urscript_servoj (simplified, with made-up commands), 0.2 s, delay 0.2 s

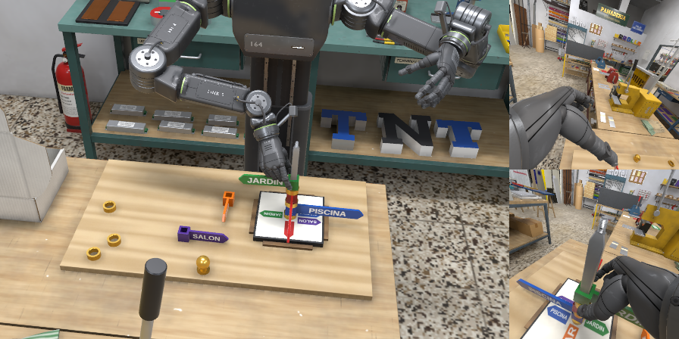R joints 75 25 -98 110 30 -60 111, 491 65 164, 0 46 -89, 100 1 0, 30, tips 14 9 105, 13 69 106, 6 36 57, -8 35 49, -18 34 46. L joints 54 66 -16 103 89 -69 63, 545 302 496, 23 -80 -55, -96 -28 0, 81, tips 13 10 103, 18 -89 104, 3 -89 105, -11 -90 102, -24 -88 86. Torso joints 846. Base. Camera 1658 74 1154, -77 -6 -64, -11 99 3
right: servoj([1.3085, 0.4415, -1.7080, 1.9223, 0.5176, -1.0386, 1.9347])
right: rq_move(159)
right: set_thumb([0.014, 0.009, 0.105])
right: set_index([0.013, 0.069, 0.106])
right: set_middle([0.006, 0.036, 0.057])
right: set_ring([-0.008, 0.035, 0.049])
right: set_little([-0.018, 0.034, 0.046])
left: servoj([0.9494, 1.1435, -0.2764, 1.7956, 1.5531, -1.1980, 1.1048])
left: rq_move(0)
left: set_thumb([0.013, 0.010, 0.103])
left: set_index([0.018, -0.089, 0.104])
left: set_middle([0.003, -0.089, 0.105])
left: set_ring([-0.011, -0.090, 0.102])
left: set_little([-0.024, -0.088, 0.086])
set_torso([0.846])
set_base([0.000, 0.000, 0.0000])

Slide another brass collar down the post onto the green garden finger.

right: servoj([1.3555, 0.6905, -1.6794, 2.0507, 0.5699, -0.9879, 1.9301])
right: rq_move(139)
right: set_thumb([0.013, 0.005, 0.105])
right: set_index([0.013, 0.073, 0.105])
right: set_middle([0.006, 0.037, 0.062])
right: set_ring([-0.008, 0.034, 0.054])
right: set_little([-0.018, 0.034, 0.048])
left: servoj([0.9552, 1.1421, -0.2781, 1.7943, 1.5524, -1.2018, 1.1062])
set_torso([0.845])
set_base([0.000, 0.000, 0.0001])
